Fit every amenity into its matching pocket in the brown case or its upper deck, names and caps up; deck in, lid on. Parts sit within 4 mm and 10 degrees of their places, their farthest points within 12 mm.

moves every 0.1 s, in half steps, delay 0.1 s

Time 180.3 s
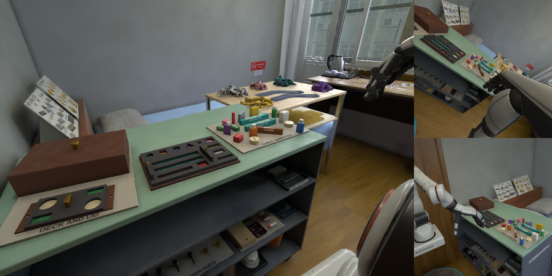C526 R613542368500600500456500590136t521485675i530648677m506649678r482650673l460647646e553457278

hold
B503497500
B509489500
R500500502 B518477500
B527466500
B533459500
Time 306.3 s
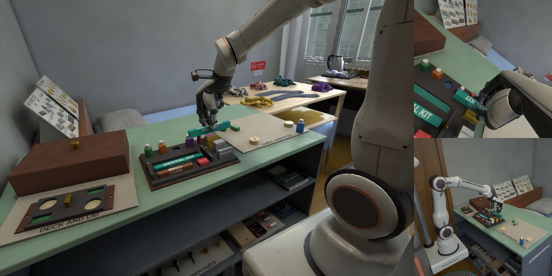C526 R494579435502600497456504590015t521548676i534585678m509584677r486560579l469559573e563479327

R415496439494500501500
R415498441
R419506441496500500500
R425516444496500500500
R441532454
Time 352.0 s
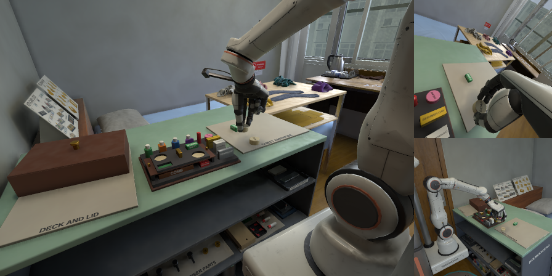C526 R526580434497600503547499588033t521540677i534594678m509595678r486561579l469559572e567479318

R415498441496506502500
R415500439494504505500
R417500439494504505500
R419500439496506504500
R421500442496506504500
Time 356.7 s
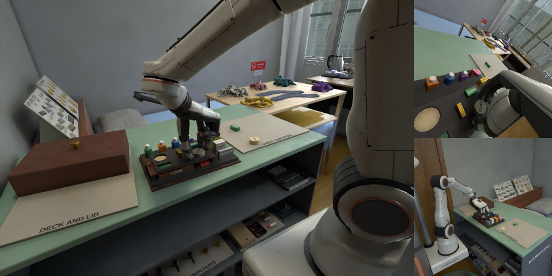C526 R485588404500600502555498583052t521529676i534602679m509602678r486556589l469555582e552480327

Rt500499501r500501502
Rt500500501r500501502
hold
Ri500499499
Rt500501500
R504496502
R507476507
R512458519502504500500t500501500
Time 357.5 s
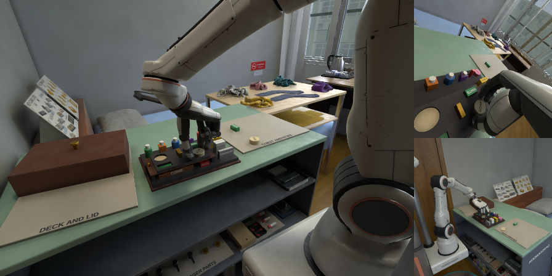C526 R485587404500600502555498583050t521530677i534601678m509602678r486557593l470556584e553480327

R527462545500510500500
R542480574500512500500t500504500i500499501m500497500
R552498589500514500500t500506500i500496501m500495500
R554506590502516500500t500506500m500495500
R553510593502518498500t500506500i500493500m500495500
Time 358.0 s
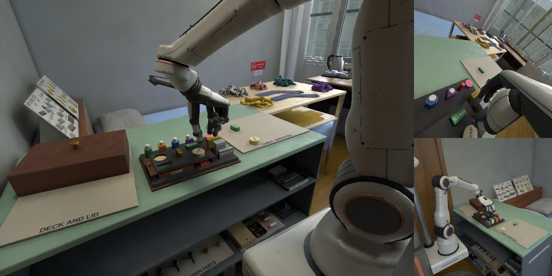C526 R493581418500600502562498578045t522533677i534600678m509600678r486557593l470556584e553480330

R552510591502518498500t500501500i500497500m500499500
R552510589504516500500t500505499i499496499m500497499r500500499l500500499
R554508590504516500500t500502500m500497500r500500501l500500501
R555508592504516498500t500504499i500497499m500498499r499500500l500499500
R553510593502516498500t500506498i500496499m499498499r499501498l500500498
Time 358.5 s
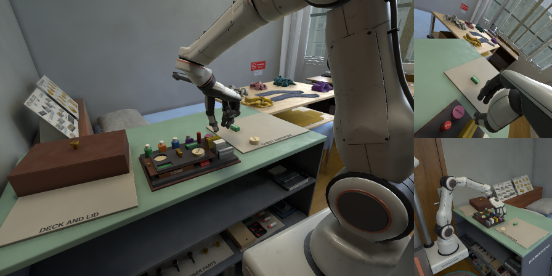C526 R509584445501600502575498566032t522540677i533593678m509594678r486557593l470556584e548484342

R552510591502516500500t499500500i500500501m500499500r500500501l501500500
R552510589504516500500i500501501r500500501
R550510583504514500500
R542514574504514498500
R532522555504510498500
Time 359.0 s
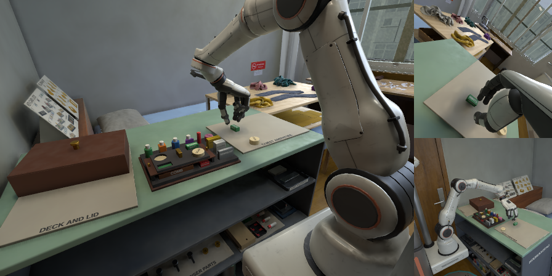C526 R522587469502600501583498555030t521541677i534592678m509593678r486557594l470556584e544491358

R520530534504506500500
R510520515
hold
R502498498
hold
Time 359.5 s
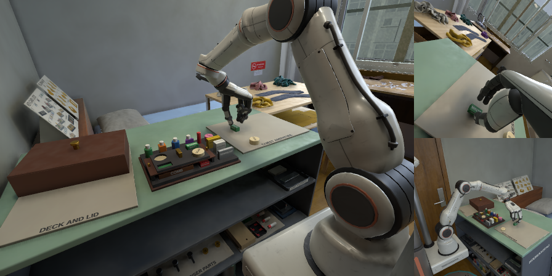C526 R526592476503600502586496552030t521541677i534592678m509593678r486557594l470556584e543496366

R500502498
R498512498
R498522496500502500500t500503500i500496500m500498500
R500526496t500505500i500494500m500495500
R502522498t500505500i500494500
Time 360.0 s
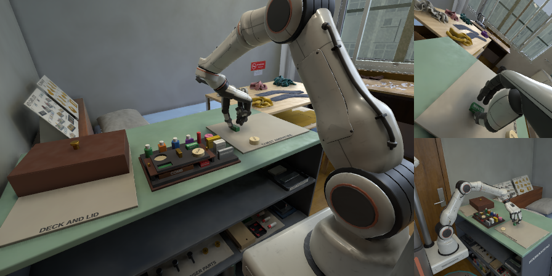C526 R525595475503600503586496551028t521542677i534591678m509592678r486557594l470556584e542496366

R502514500t500505500i500494500m500495500
Rt500504500i500494500m500495500
R502500498t500499500i500498499m500495500
Rt501504499i499497499m500499500
R500502498t501510497i499497498m499499498r500501496l500500497
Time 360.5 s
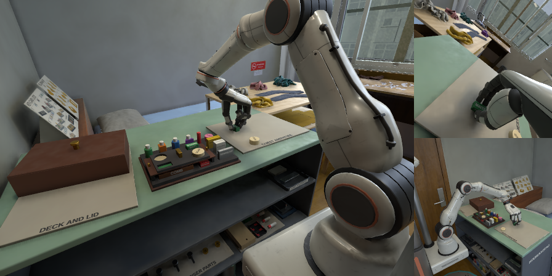C526 R526598475503600503586496551019t521544677i534584678m509585678r486557594l470556584e542497367

Rt501514496i499495498m499498498r500500496l501500496
Rr500500496
Ri499494498m500495498r500500496l501501496
Rr500500496
Rr500501496l501501497
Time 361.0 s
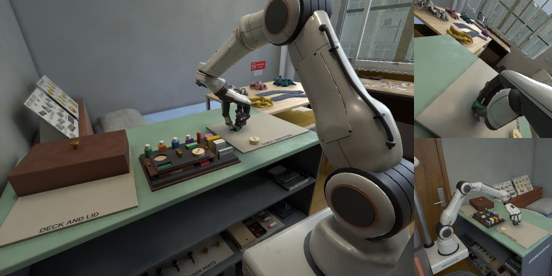C526 R525598475503600503586496551017t521547676i534585678m509586677r486557588l470556579e542497367

Rr500501496l500501497
hold
R502484498r500501496l500501497
R502458498
R490438485500492500500r499501497l500501497
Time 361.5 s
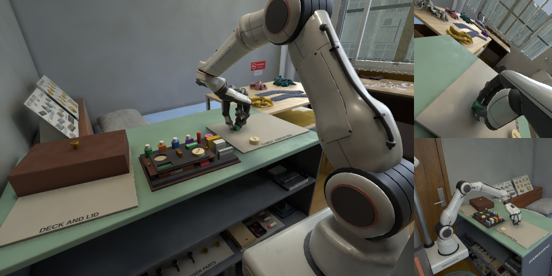C526 R525597475503600502586496551017t521547676i534585678m509586677r486558583l470558575e542497367

R471432461500480502500
R457444440500472502500r499502498l500501498
R450462429498468502500
R445482424498464502500
R443488422498464504500
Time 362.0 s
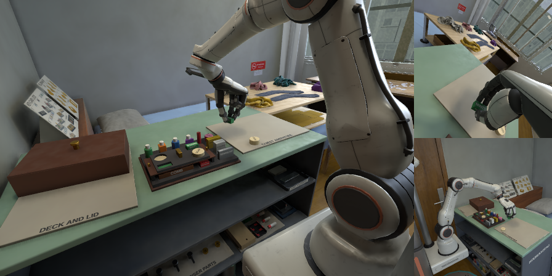C526 R515583462501600503572497569017t521547676i534585678m509586677r485560580l469559572e546488353

R445492424498464504500
R445492426496464504500
R445492424496464504500
R445492424496464504500
R445492426496464504500
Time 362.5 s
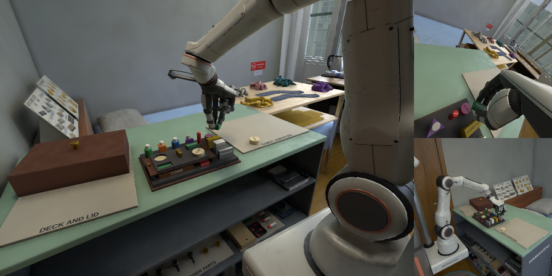C526 R500581442498600502545499589017t521547676i534585678m509586677r485560580l469559572e553482336

R443492424496462504500
R443492424496462504500
R443492424496462502500
R446492428496464502500
R443492426494464505500
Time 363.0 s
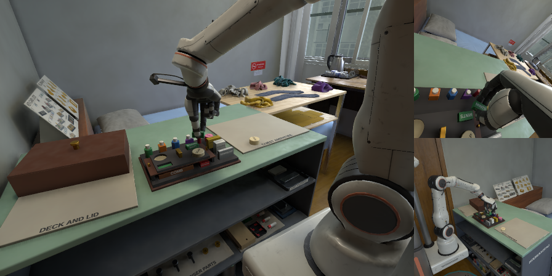C526 R486579423497600500515501599017t521547676i534585678m509586677r485560580l469559572e560479325

R443492426494464503500
R443492426494462503500
R443494426494464503500
R444494428494464503500
R446502432494466503500
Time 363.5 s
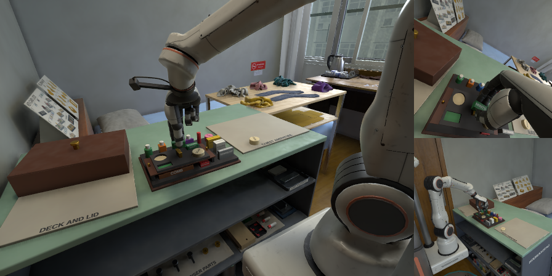C526 R468578400497600495478504597017t521547676i534585678m509586677r485560580l469559572e565479320

R455514441496470502500
R467528457496478502500
R484536480
R496530496
R502514500498500502500
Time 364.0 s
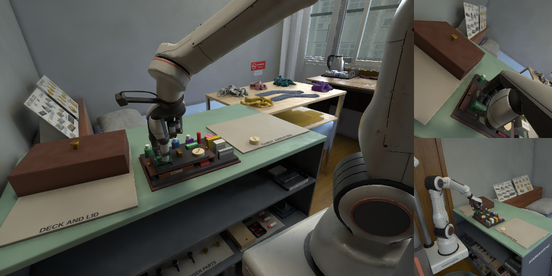C526 R459584389498600493459506591017t521547676i534585678m509586677r485560580l469559572e564479321

hold
R502498502
hold
R500502502
R498504502500500496500
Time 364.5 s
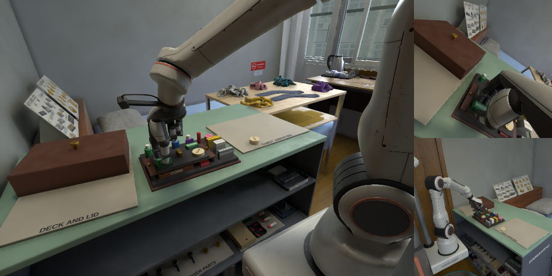C526 R459585389497600493459506591017t521547676i534585678m509586677r485560580l469559572e563479321

R498506504
R500506504500502498500
hold
R504500504
R504500504504500500500
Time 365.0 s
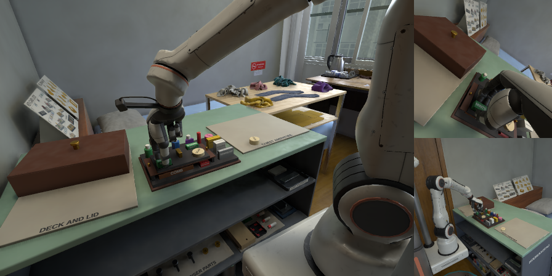C526 R459587390500600492460507591017t521547676i534585678m509586677r485560580l469559572e561479322

R504502500510500499500
R501504494516500500500
R501504492518500500500
R501502494512498501500
hold
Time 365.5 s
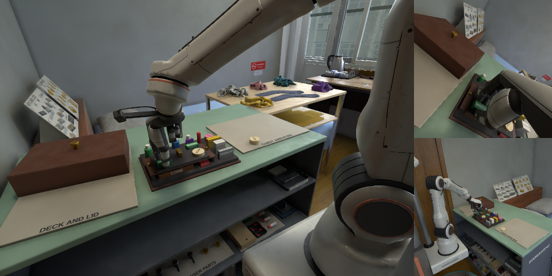C526 R459588389500600504460497591017t521547676i534585678m509586677r485560580l469559572e562479322

R502500500502500500500
hold
hold
hold
Rt501505499i500497499m500498499
Rt499500500i500499500m500499500
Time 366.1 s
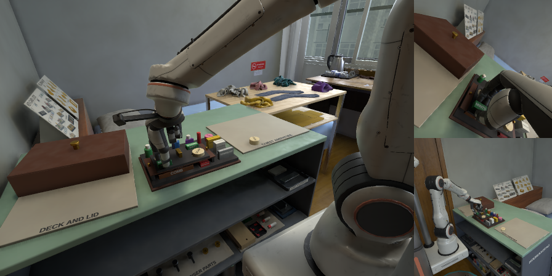C526 R459588389500600505459495591017t521547676i534585678m509586677r485560580l469559572e562479321

Rt500499500i500501500m500501500
Rt500499500i500502500m500502500
Rt500499500i500503500m500503500
Rt500498500i500504500m500503500
Rt500497500
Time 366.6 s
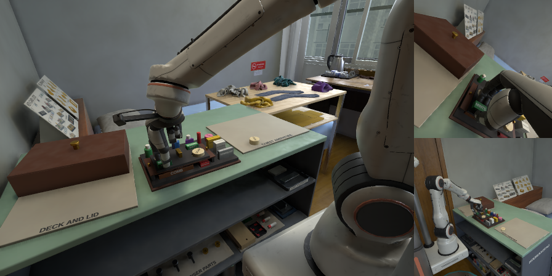C526 R459588389500600505459495591022t520544677i534587678m509589677r485560580l469559572e562479321

Rt500498500
hold
Rr501500500l499500500
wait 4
R504472502r499500500l501500500
R513450507
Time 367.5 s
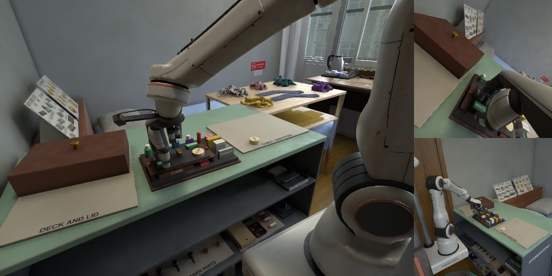C526 R459588389500600505459496591026t520542677i534589678m509590677r486560580l468559572e562479321

R539448524t501500500i500502500r500497504l502498505
R567466541t501498500i500504500m500503500r500498509l501499505
R584482551t501492500i500509500m500508500r500500507l501497508
R586496553498498500500t500490500i500510500m500511500r500499504l500499505
R589502554r500500503l500500504
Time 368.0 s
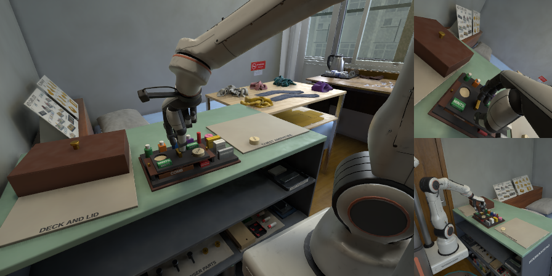C526 R474578398500600505459496591036t521538677i534596678m509595677r486558587l469557579e572479316

R589502554500500500500r500500503l501500502
R589502554r500500503l501500502
R589504554r500500503l501500502
R588504552r500500503l500499502
R591504554500500500500r500500503
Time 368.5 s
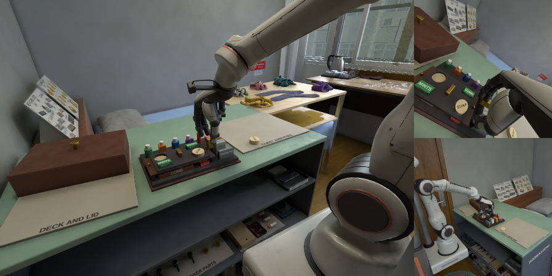C526 R497579413499600504458496591048t521532677i534601678m509602677r486558592l470557583e576480308

R591502554500498500500
R589504554r500499501l501500501
R589502554
R587504555
R589506554
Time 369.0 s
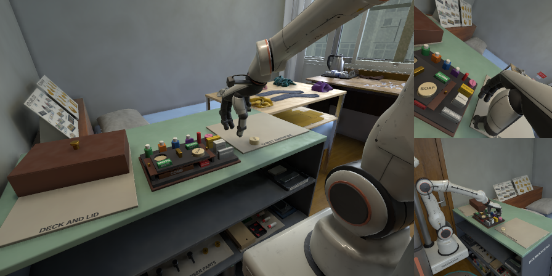C526 R521580428498600503458496590048t521532677i534601678m509602677r486557594l470556585e571480307

R586512551500498498500
R578522546
R563536537
R539546524
R517548508
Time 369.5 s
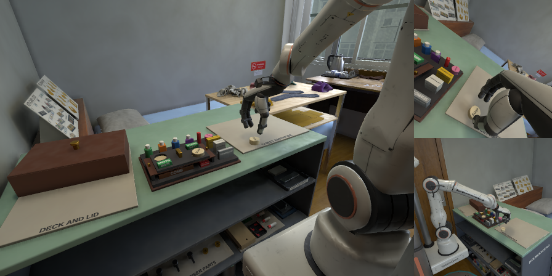C526 R541586441498600503457497590048t521532677i534601678m509602677r486557594l470556585e567479317

R504530500
hold
hold
hold
hold
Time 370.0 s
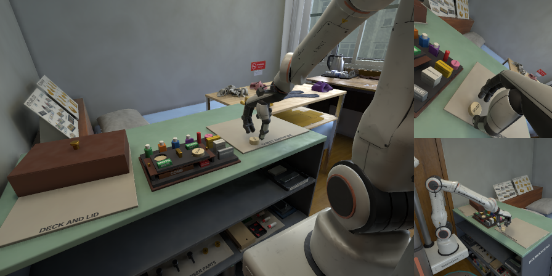C526 R542592441499600503457497590048t521532677i534601678m509602677r486557594l470556585e567479322

hold
R498500498
hold
hold
hold
R500512498
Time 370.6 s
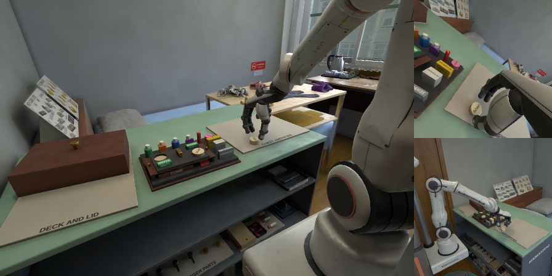C526 R542592441499600503457497590048t521532677i534601678m509602677r486557594l470556585e567479321

R500524498t501503500i500498500m500498500
R500528498t501505500i500496500m500496500
R500522500i500496500
R500514500t500504500i500496500m500496500
Rt500504500i500496500m500496500
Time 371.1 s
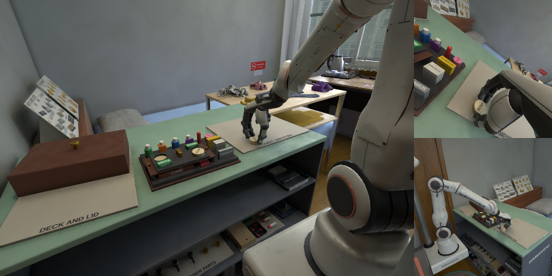C526 R542597441499600503457497590040t522536677i534597678m509598677r486557594l470556585e566479325

Ri500496500m500496500
R500500498t500499500i500501500m500496500
Rt500502500i500499500m499500500
Rt500507498i499497499m500499499r500501497l500500498
Rt501510498i499495499m500498499r500500496l501500496
R502500500t501507498i499497499m500498499r500500496
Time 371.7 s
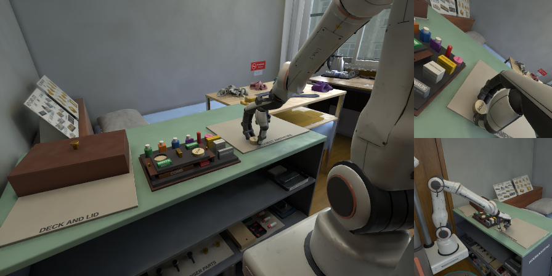C526 R542598441499600503457497590036t521538677i534595678m509595678r486557594l470556584e566479325

Rt501507499i500496499m500497499r500500496l501501496
Rr500500496l501501496
R500494500r500500496
R500472498t501508498i499495499r499501496l500501497
R496444496m500496499r499501496l500500497
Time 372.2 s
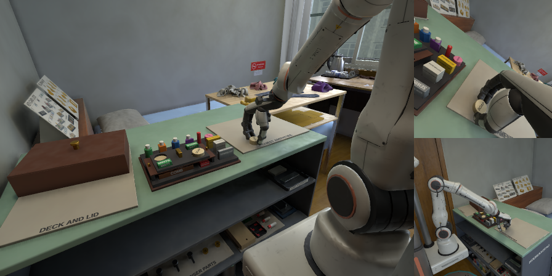C526 R542598441499600503457497590035t521539677i534595678m509595677r487557587l471557578e566479325

R477426489500494500500t501509498r499501496l500501497
R451426479498486500500t501510498i499494499m500495499r500501496l500501497
R428444468498480500500t501511498l500501497
R413464461496476500500r500502498l500501498
R405482456496474500500
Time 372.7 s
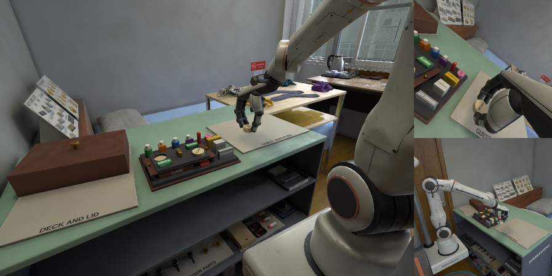C526 R532582437499600503449497586034t521539676i534595678m509595678r486558581l469558573e567479315

R400490455496474502500r499502499
R400496455496474502500
R400496455496474502500
R402496455496474502500
R400496455496474502500
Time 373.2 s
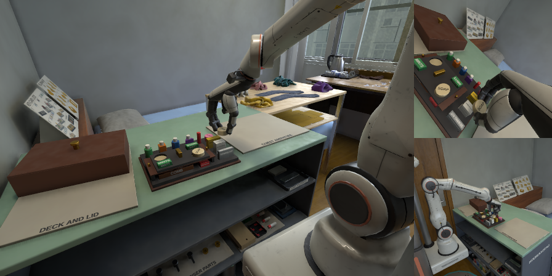C526 R506579425500600500431500572034t521539677i534595678m509595678r485560580l469559572e568479315

R400496455496474502500
R400496455494474503500
R402496455496474502500
R400496455496474502500
R402496455496474502500
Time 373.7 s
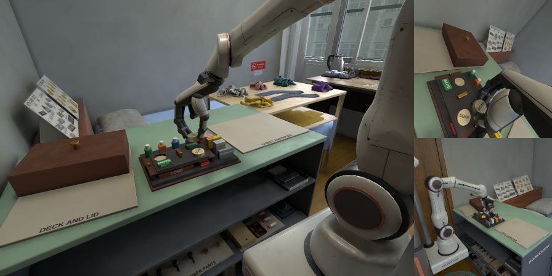C526 R480578413501600497415502553034t521539677i534595678m509595678r485560580l469559572e565479321

R407500456496476502500
R415512461496478502500
R434522469496482502500
R462534480
R483536490498496504500
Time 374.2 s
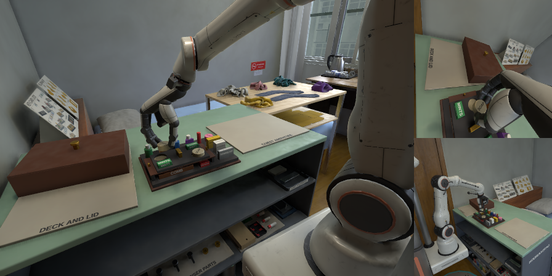C526 R458579403503600495407505536034t521539677i534595678m509595678r485560580l469559572e556480330

R498524496
R502508500
hold
R502498500
hold
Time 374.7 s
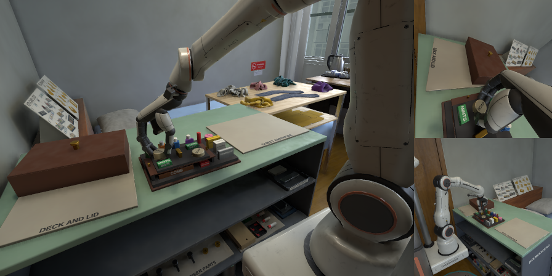C526 R454585401502600494405504533034t521539677i534595678m509595678r485560580l469559572e554481332

hold
hold
R504498500
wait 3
R500500502
R498504504498500500500
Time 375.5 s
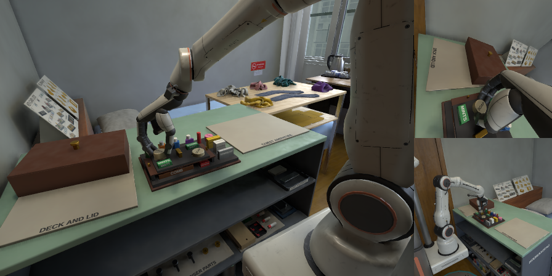C526 R454585401501600494406503533034t521539677i534595678m509595678r485560580l469559572e554481332

R500506504
R500504502
R500502502
R500500504
R502500502504500504500
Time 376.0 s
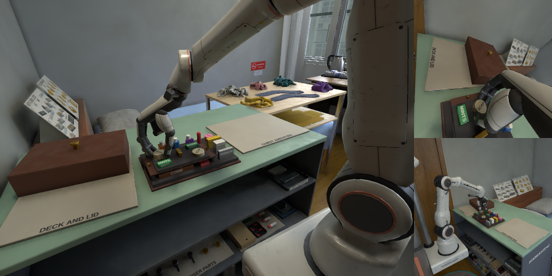C526 R453587402502600493406504533034t521539677i534595678m509595678r485560580l469559572e553481333

R504500498509500505500
R503502494511500507500
R505504493509500507500
R506502495506500503500
hold
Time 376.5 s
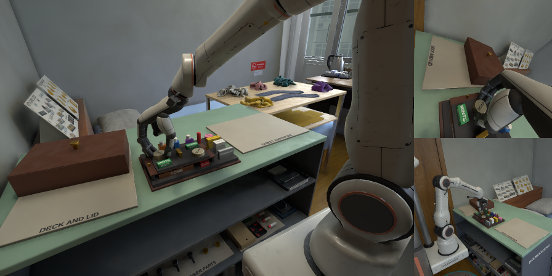C526 R454587402497600500406497533034t521539677i534595678m509595678r485560580l469559572e555480331

hold
Rt501507499i499495499m500496499r500501499
Rt500503500i500498500m500499500
Rt500499500i500501500m500501500r500499500
Rt500499500i500501500m500501500r500499500
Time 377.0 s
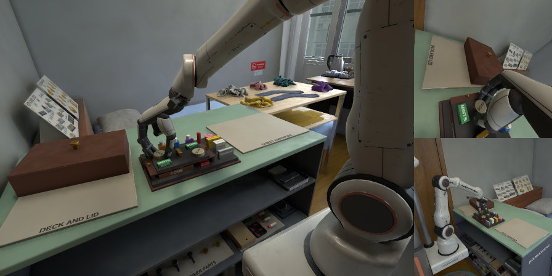C526 R454587402497600501406497533035t521539677i534596678m509595678r486561580l469559572e555480330

Rt500498500i500502500m500502500
Rt500497500i500502500m500502500
Rt500495500i500504500m500504500
Rt500494500
Rt500494500m500502500
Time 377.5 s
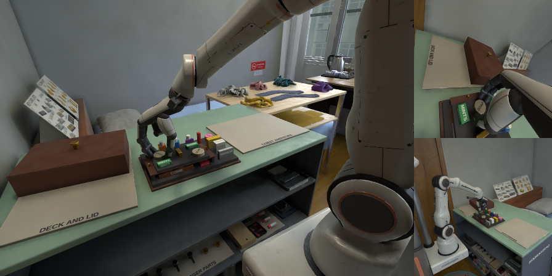C526 R454588402497600501406497533042t521536677i534600678m509599678r486559580l469559572e555480330

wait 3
Rl499500500
Rt501499500
hold
hold
R496472500
R484446502t500500501l501500500
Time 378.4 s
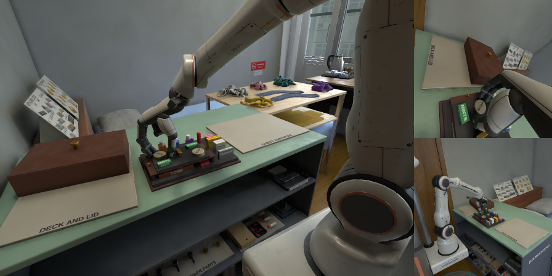C526 R454588402497600501405497533047t521532676i534601678m509601678r486559580l468559572e555480330

R454440505500502502500t500501500r500499503l501500502
R422454509500504500500t500502500i500496500m500497500r500498514l502496512
R403470511500506500500t500506500i500493500m500494500
R397482512500506502500r500499510
R394486510502506502500
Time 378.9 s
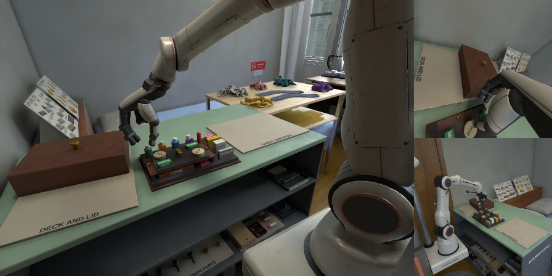C526 R438576403498600501406497535042t522534677i534598679m509598678r486557591l469555582e549482334

R394486510502506502500t500502499i500498499m500498499
R396484510502504504500t499502500i500500499m500499500
R395484512502504504500
R395486512502506504500i500501500
R397486512502506504500
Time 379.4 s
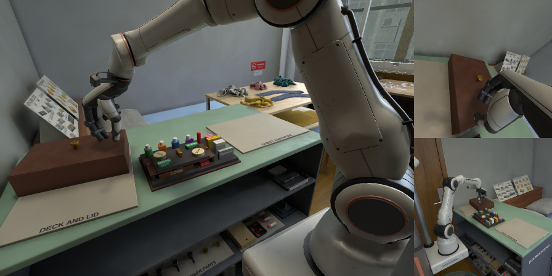C526 R410572406498600501408498539034t521539677i534594677m509594678r486557594l469555584e529491343

R400486509500504504500
R412490508500504504500
R428498506502504504500
R450504506502504504500
R472504503
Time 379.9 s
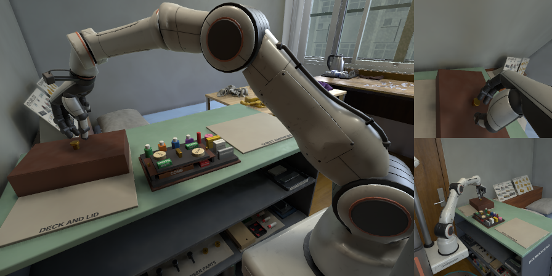C526 R385570409498600501410497544033t521539677i534594678m509594678r486557594l469555584e510507350

hold
hold
hold
hold
hold
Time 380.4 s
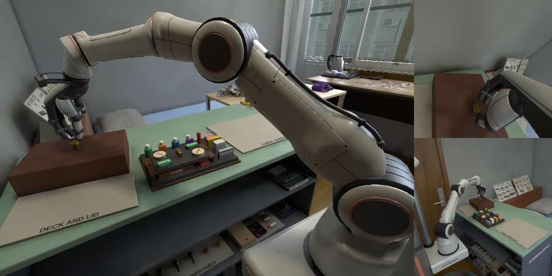C526 R381571409496600502410496544033t521539677i534594678m509594678r486557594l469555584e507510350

R502510500
R502522502500498502500t500504500i500498501m500497500
R502528500t500506500i500496501m500494500
R502520500i500495500
R502512498t500505500i500493500m500494500
